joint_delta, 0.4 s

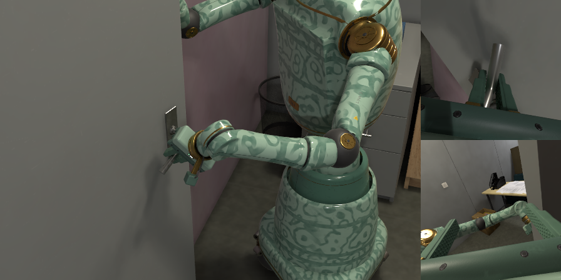R joints 80 5 -17 97 -113 92 -37, 474 30 1325, -4 100 -7, 99 3 -10, 110. L joints 67 42 -39 75 -107 87 37, 632 220 993, 28 -74 -61, 57 -38 73, 16. Torso joints 281. Camera 1088 1482 2009, -33 -74 -59, -91 42 -3

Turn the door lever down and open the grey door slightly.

R500500500501500500501500 L479615520516560536281484
